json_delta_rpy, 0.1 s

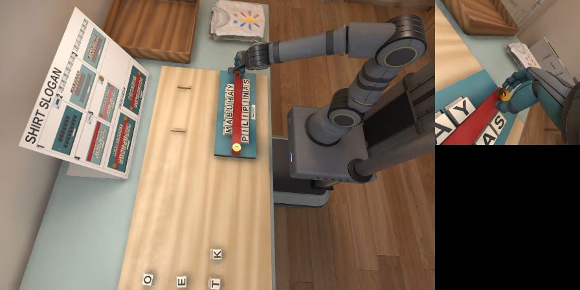R 412 -153 60, -1 1 -100, 21 -98 -1, 31, tips 13 18 105, 20 62 105, 5 61 106. Base. Camera 498 425 739, -4 -38 -93, -100 -7 7

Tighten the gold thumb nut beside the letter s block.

{"arm": {"position": {"x": 0.4, "y": -0.8, "z": 0.1}, "rotation": {"roll": -0.3, "pitch": -0.3, "yaw": 9.3}, "grip": 0.38}}
